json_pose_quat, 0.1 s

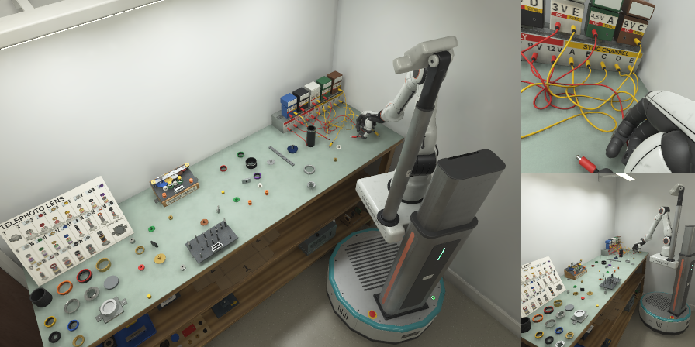R 559 -11 844, 4 31 -95, 99 -12 1, 6, tips 24 47 154, 25 87 156, 9 62 105, -14 57 94, -30 56 84. Base. Camera -786 791 2110, 69 -11 -72, -23 -97 -7
{"arm": {"position": [0.559, -0.011, 0.844], "rotation": [0.101, -0.740, -0.654, -0.119], "gripper": 0.006, "thumb": [0.024, 0.047, 0.154], "index": [0.025, 0.087, 0.156], "middle": [0.009, 0.062, 0.105], "ring": [-0.014, 0.057, 0.094], "little": [-0.030, 0.056, 0.084]}, "base": [0.000, 0.000, 0.000]}

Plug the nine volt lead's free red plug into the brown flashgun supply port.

{"arm": {"position": [0.560, -0.010, 0.844], "rotation": [0.100, -0.740, -0.654, -0.120], "thumb": [0.023, 0.047, 0.154], "index": [0.025, 0.086, 0.157], "middle": [0.009, 0.061, 0.105], "ring": [-0.014, 0.056, 0.093]}}
